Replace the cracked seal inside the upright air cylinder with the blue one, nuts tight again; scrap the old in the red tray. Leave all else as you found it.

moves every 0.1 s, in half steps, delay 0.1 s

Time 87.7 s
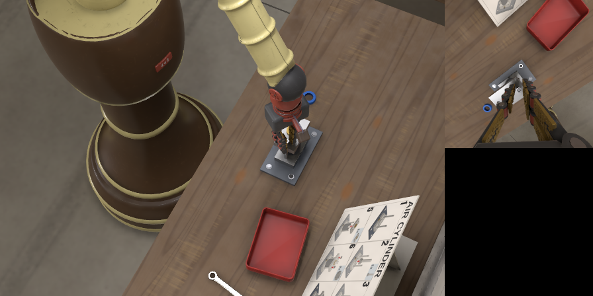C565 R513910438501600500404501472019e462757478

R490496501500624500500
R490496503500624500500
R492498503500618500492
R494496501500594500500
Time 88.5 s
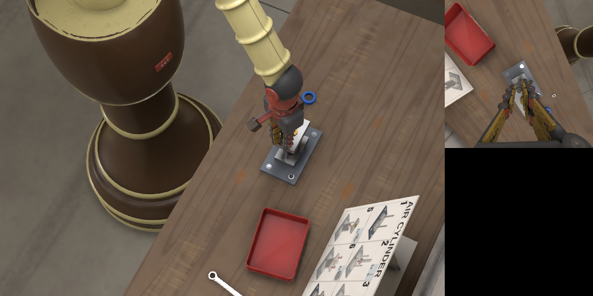C565 R511910438500600500442500582015e461756478

R500496498500396500500
R502496498500378500496
R502496498500376500505
R502496500500376500500
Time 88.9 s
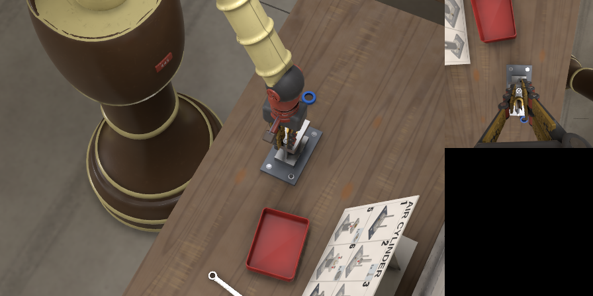C565 R512910438500600500405500530014e462756478

R502496502500382500514
R502496502500406500505
R500496502500440500500
R498496502500484500500
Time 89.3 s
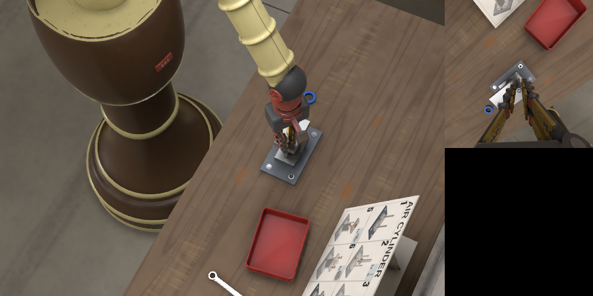C565 R513910438500600500412500452014e462757478

R496496500500522500500
R494496498500568500500
R492496497500604500500
R490498499500620498500
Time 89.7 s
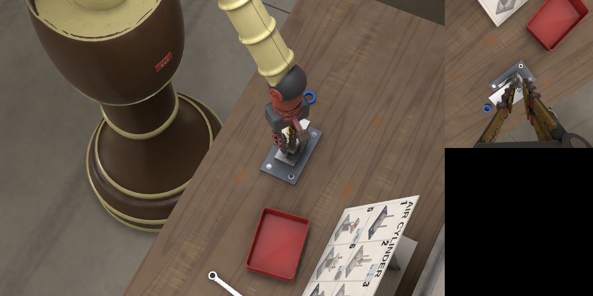C565 R513910438500600500404500472019e462757478

R490498501500624498500
R490496503500624500500
R492496503500620500491
R494498503500594500500
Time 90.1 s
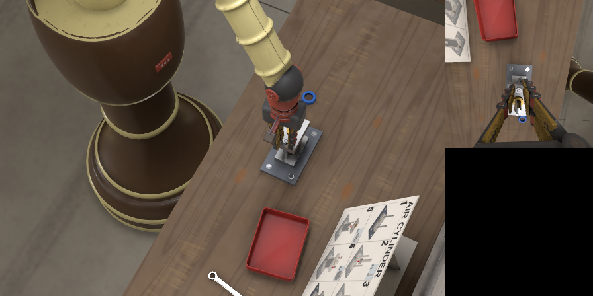C565 R511910438500600500418500557019e461756478

R496498502500560500500
R496496500500516500500
R496496500500478500500
R498496498500432500500
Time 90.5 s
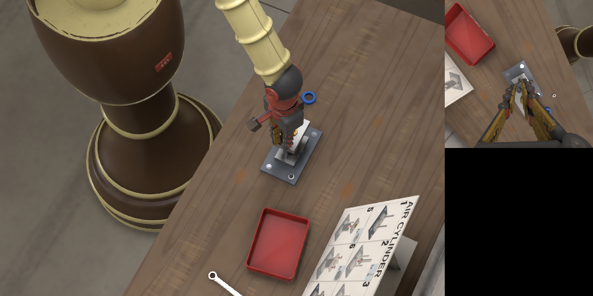C565 R511910438500600500442501582014e461756478

R500496496500396500500
R502496496500378500500
R502496498500376500500
R502496500500376500500
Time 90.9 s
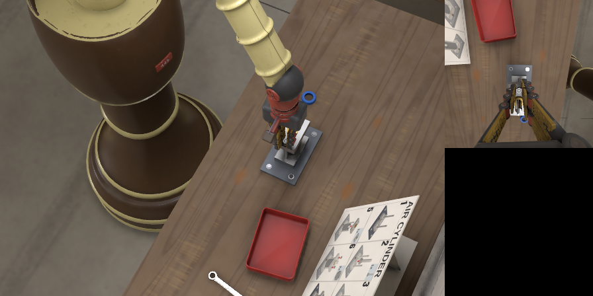C565 R512910438501600500405501531013e462756478

R502496500500380500506
R502496502500406500500
R500496502500438500500
R498496502500468500500
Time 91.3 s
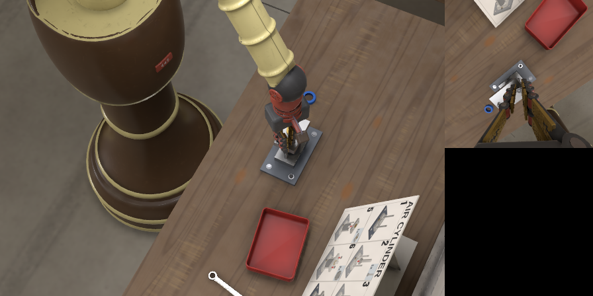C565 R513910438500600500412500452012e462757478

hold
R498496500
hold
hold
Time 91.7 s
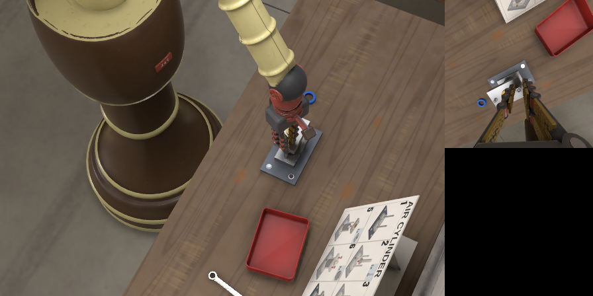C565 R513910438500600500420500440019e462757478

hold
R496496500498516500500
R496496500498536500500
R494496499500570498500
R490498497500602498500
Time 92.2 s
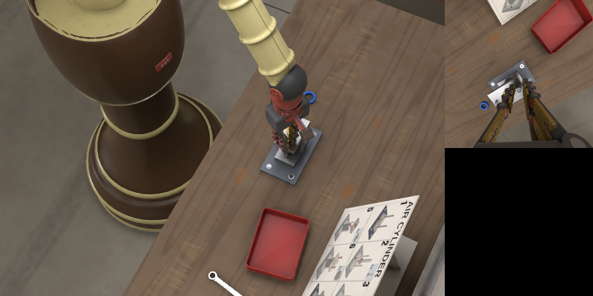C565 R513910438500600500413500450019e462757478

R488498497500620500500
R490498501500624500500
R492496503500624500500
R492496505500618500492
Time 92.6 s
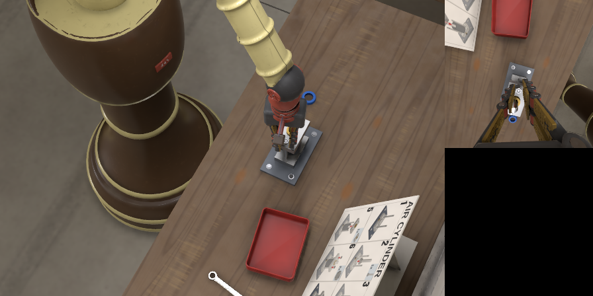C565 R512910437500600500404500527019e462756478

R494496503500592500500
R494498501500560498500
R496496500500518498500
R498496500500478500500
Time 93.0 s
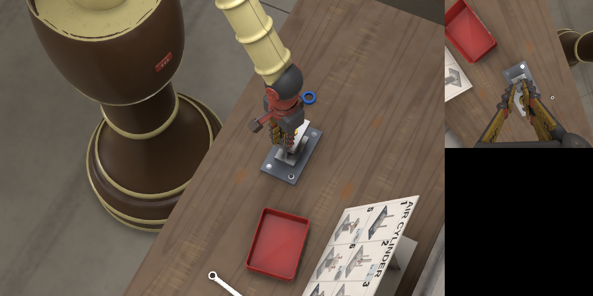C565 R511910438500600500441501581017e461756478

R500496498500432500500
R500496498500396500500
R502496498500378500496
R502496498500376500505
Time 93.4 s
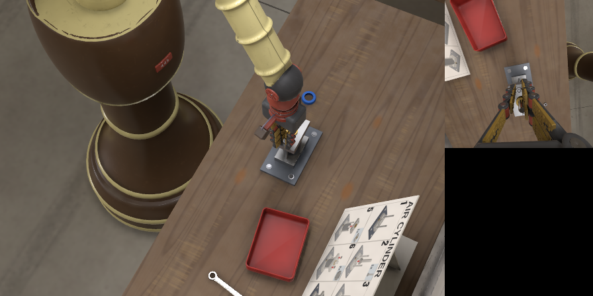C565 R512910438501600500409501541014e461756478

R504496500500376500500
R504496500500382500500
R502498502500408500500
R500496502500438500500
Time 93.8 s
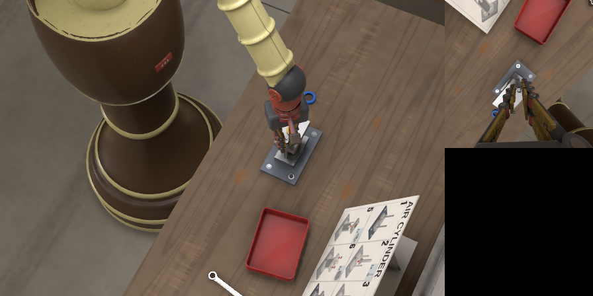C565 R513910438500600500406500466014e462757478

R498492502500468500500
R498490500
hold
hold
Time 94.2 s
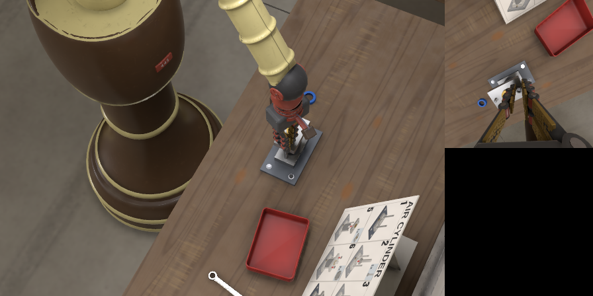C565 R513909438500600500420500440014e462756478

hold
R496478500
R496460502
R493444509500504500500
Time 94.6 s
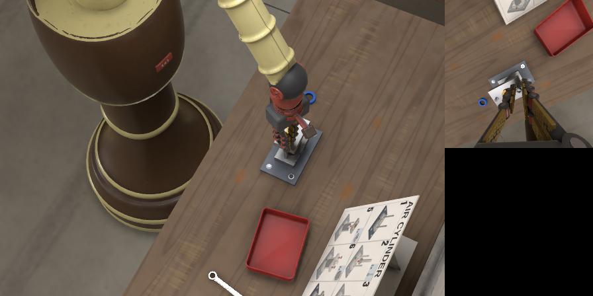C565 R513907438500600500420500441014e462756479

R488442521500510500500
R483450537500520500500
R477468554500528500500
R472494568502534500500
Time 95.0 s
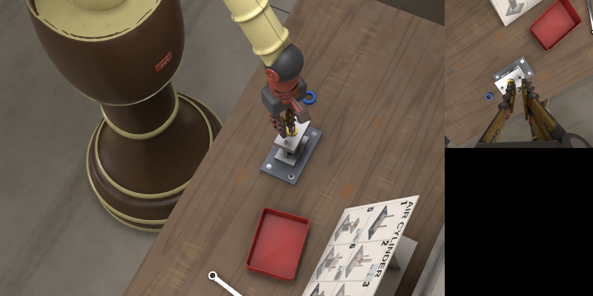C565 R511896443501600499414500449014e457747484

R472516574502538500500
R470544576502540500500
R472568572500538500500
R475592560500532500500e547546494
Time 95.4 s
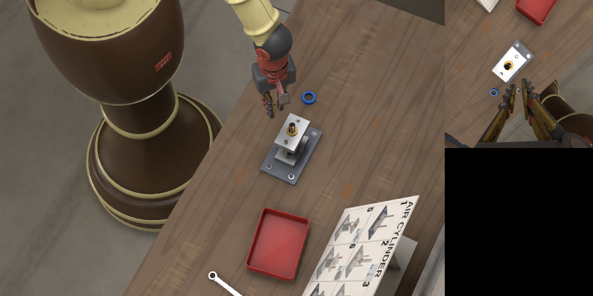C565 R505902459500600500403500474014e455745491

R480606548502524498500e555562485
R485612533502518498500e558576477
R488610521500512498500
R493592511
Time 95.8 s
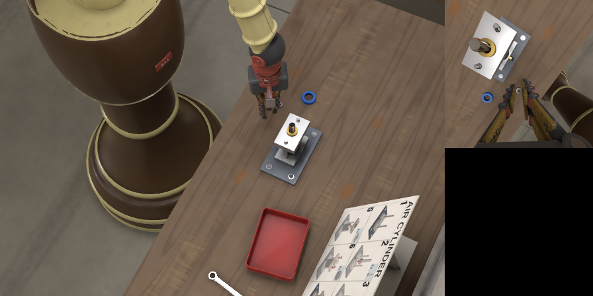C565 R502925468500600500400500491014e466757489

R494572505500502498500
R496546502
R496528502
R498510500
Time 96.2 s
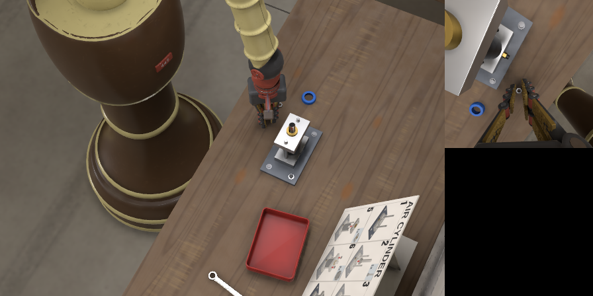C565 R501940469500600500400500493014e473770485

hold
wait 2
R498496500500500500515
R498496500500500500507
hold
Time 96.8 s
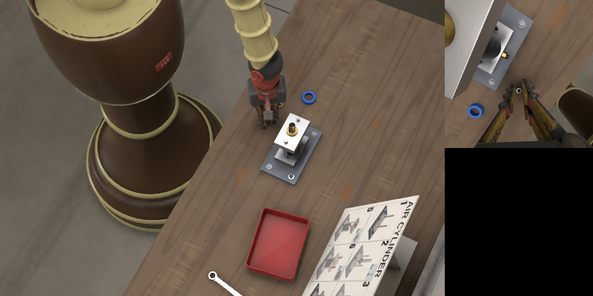C565 R501940469500600500400500493014e473771485

hold
hold
hold
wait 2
R498478500500500500540
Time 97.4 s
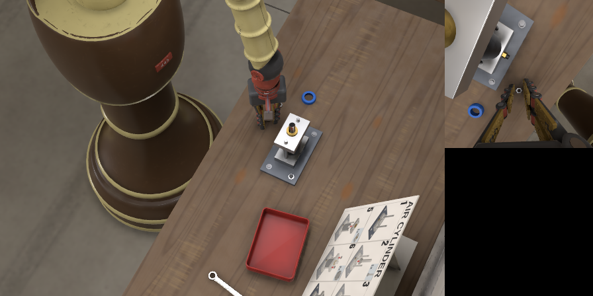C565 R501940469500600500400500493021e473771485

R498454498498500500540
R500422496496502502540
R501398494494506503540
R507384487485512507540
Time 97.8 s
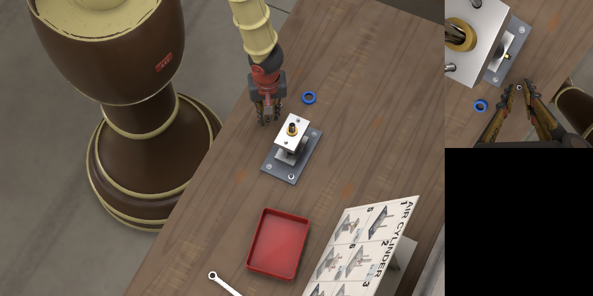C565 R502932469500600499400500493021e470764488

R514382479475518512540
R523392468462524517538
R529404460452530520500
R534422451440536521500
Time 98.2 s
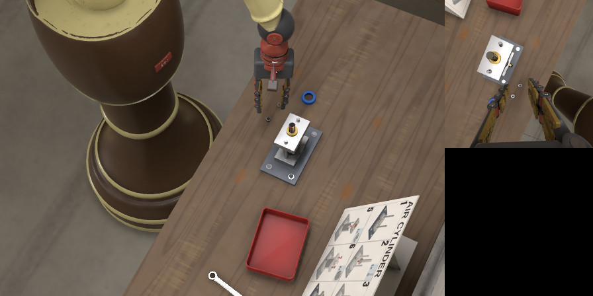C565 R505907464490597479401492508054e463749502

R541440443430540518500
R541466443427536514500
R540488449429530508500
R527514464443522505500
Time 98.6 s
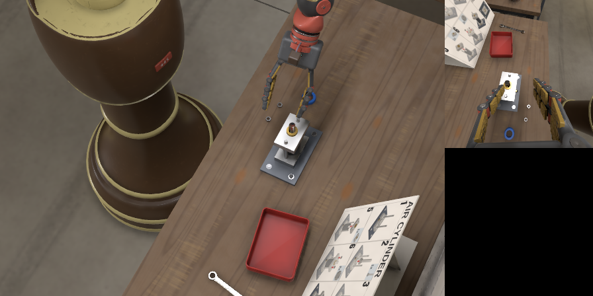C565 R514897453469576443408491538070e476762509

R514532477462514503500
R503544488478506500500
R496546496
R496532500
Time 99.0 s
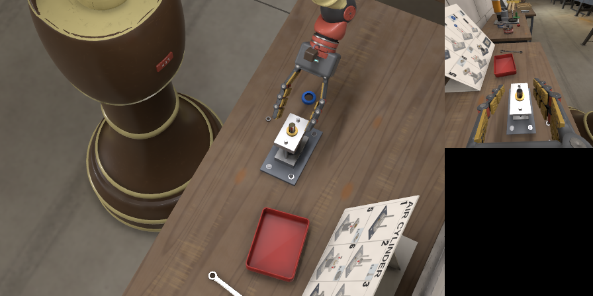C565 R518903449462561431412500548070e484774510

hold
hold
hold
hold
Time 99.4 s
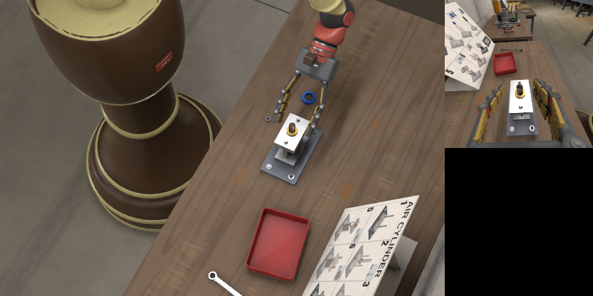C565 R517907449462560430412501548070e486777510

R496498500
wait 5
R496512502
R496526502
R494528501
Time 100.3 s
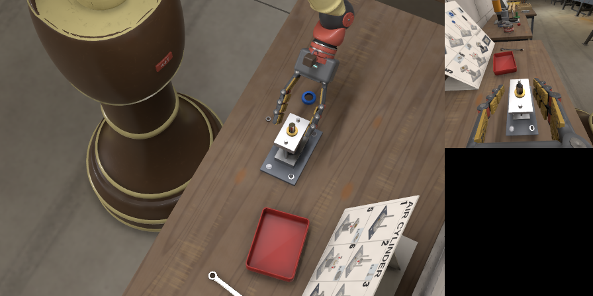C565 R517909449462561430412500548070e486778510

R498518502
R496510502
hold
hold
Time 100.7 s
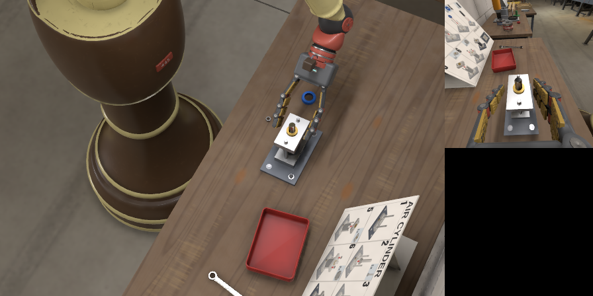C565 R517913449462560430412500548070e488782510

R496496500500500500478
Re496512502
R498496500
hold
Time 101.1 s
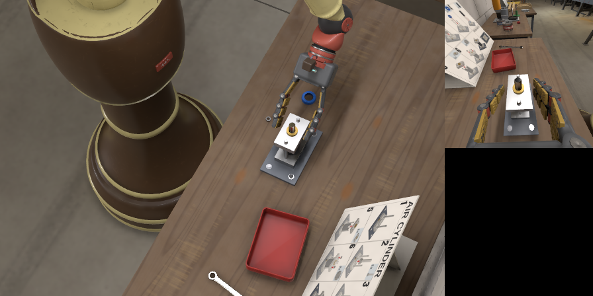C565 R517913449462560430412500548070e487782510

hold
hold
hold
hold
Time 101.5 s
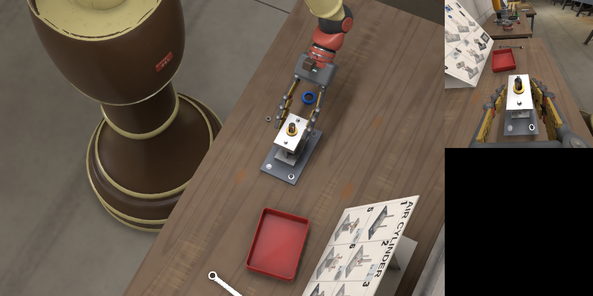C565 R517913449462560430412500548056e487782510

hold
hold
R496498500500500500490
hold
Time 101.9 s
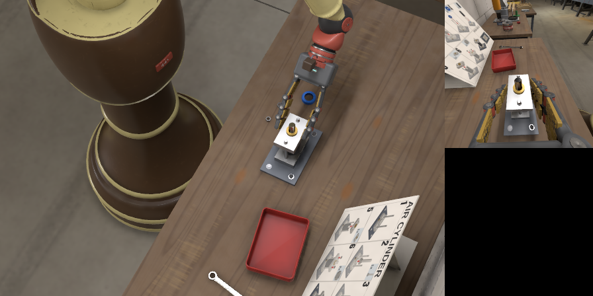C565 R517913449462560430412500548055e487782510

hold
hold
hold
hold
R496478500
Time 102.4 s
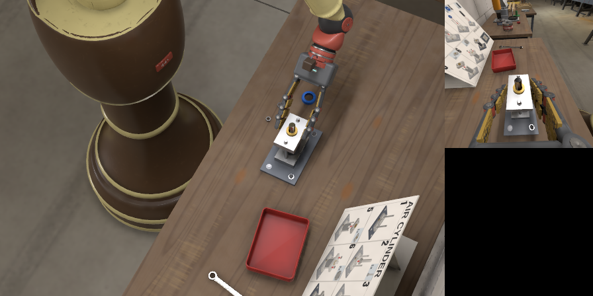C565 R517913449462560430412500548055e487782510

R496458500
R496436500
R496426500
R494424499500500500500
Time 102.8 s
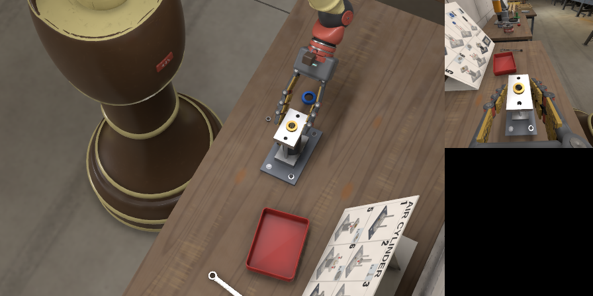C565 R517905449463561430412500547055e485777510

R490430497500498500500
R471442492500494500500
R449454486500490500500
R422472477500484500500
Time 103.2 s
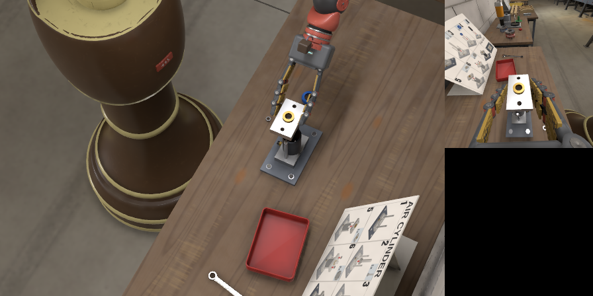C565 R513892448465561429410501544055e478765511

R404490470502480500500
R392516467500478500500
R392540467500478500500
R404566472498480502500
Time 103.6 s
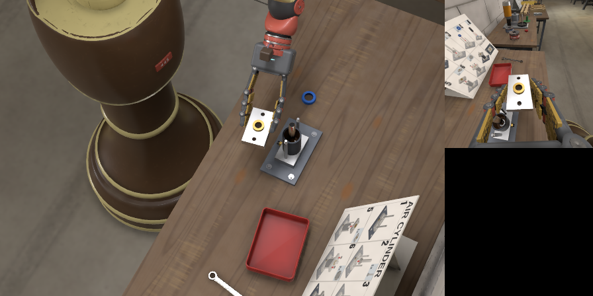C565 R494893441477562425405501530055e465756509

R418582477498482502500
R433598482498484502500
R445608485498488500500
R461614491500492500500
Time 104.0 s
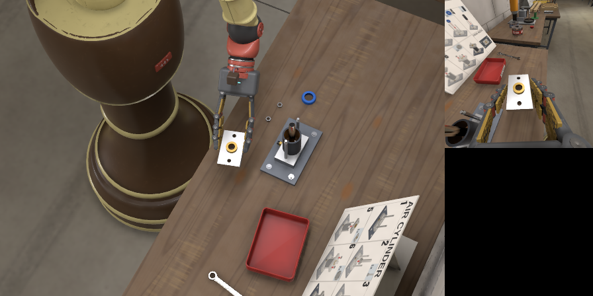C565 R478911436485561422402500518055e461766502

R474612494500494500500
R486594499
R492572501500498498500
R496544502
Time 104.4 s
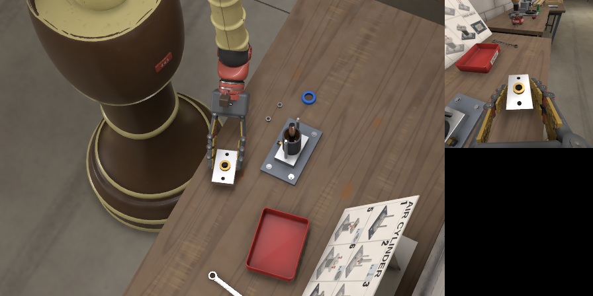C565 R473933435488560421401500515055e467786497

R496526502
R498510500
hold
hold
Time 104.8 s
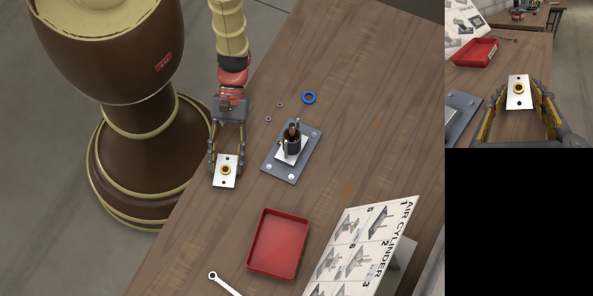C565 R473938435488560421401500515055e469792495

R498496500
hold
hold
hold
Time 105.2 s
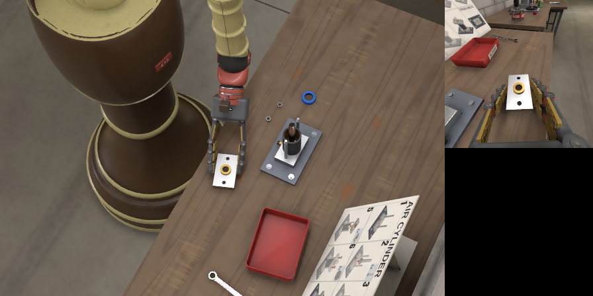C565 R473938435488561421401500515055e468792495

R498498500500500500515
hold
hold
hold
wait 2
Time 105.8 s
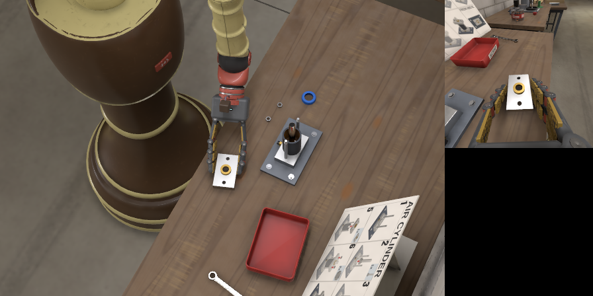C565 R473938435488560421401500515060e469792495

hold
hold
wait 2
R496478500
R496456500500500500494
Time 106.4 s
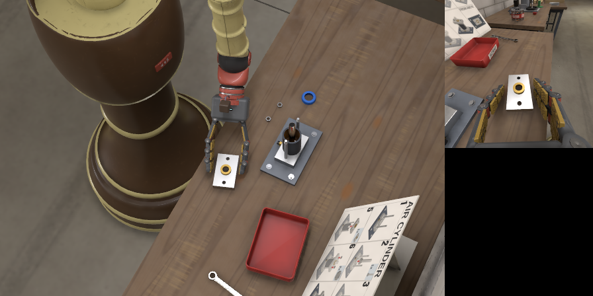C565 R473938435488561421401500515070e469792495

R500430500
R504410502
R516388505
R529378508498500500500
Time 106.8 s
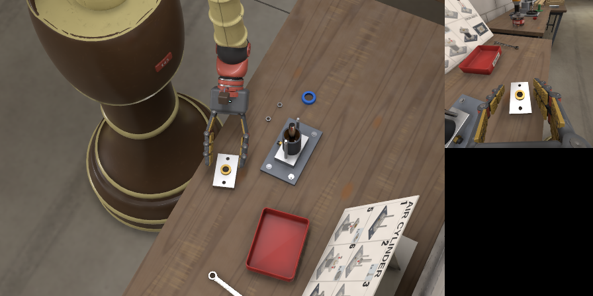C565 R474925435489561421401500514069e465780498

R551384514
R573396520498498502500
R594416526
R606436531
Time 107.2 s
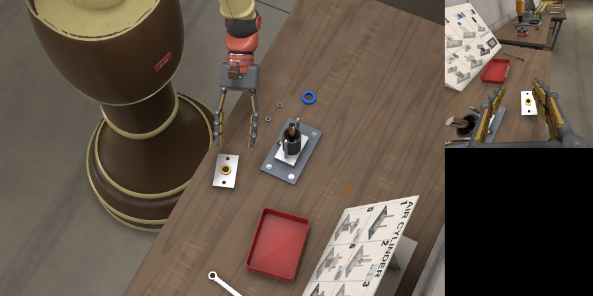C565 R484902439490560421401501513064e460761505

R612466533498498500500
R608490533
R586516527
R563532519498498500500
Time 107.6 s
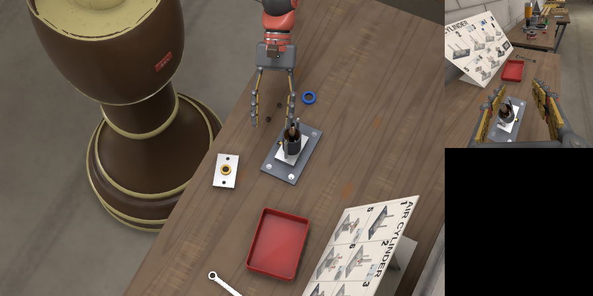C565 R507894446490559420401500512064e467759512

R531550511
R512560505
R500568500
R498572500
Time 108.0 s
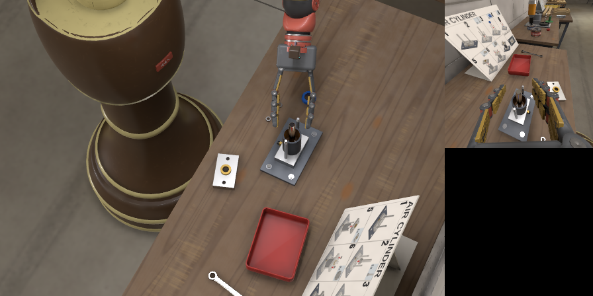C565 R516904448490559419401500512064e476769513

R496574500
R496572502
R496558502
R498540502502498498477
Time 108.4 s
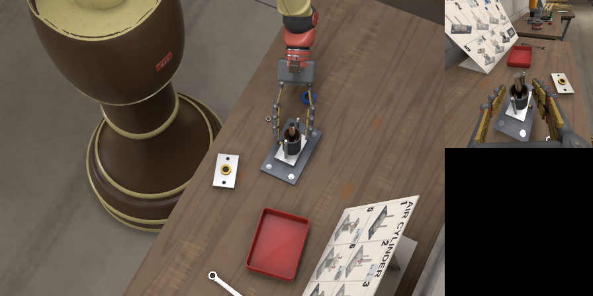C565 R516920448490558419401500512064e482782512

R498518500
hold
hold
hold
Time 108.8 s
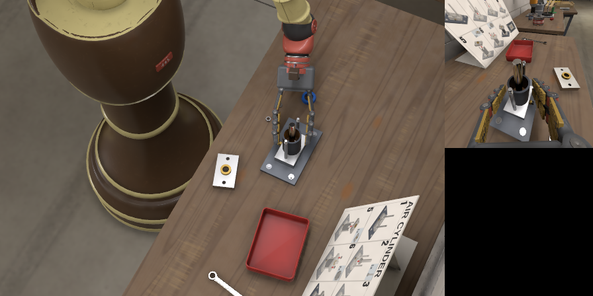C565 R516926448491559420401500511064e484787511

hold
hold
hold
hold
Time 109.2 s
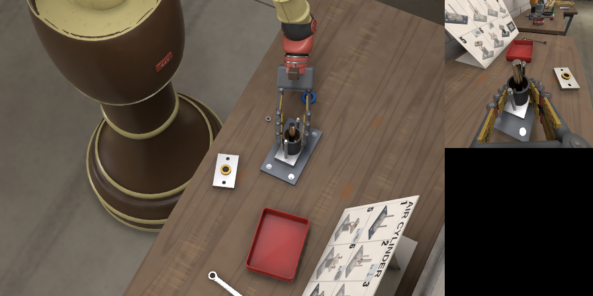C565 R516926448491559420401500511047e484787511

R496496500500500500492
hold
R498496500500500500504
hold
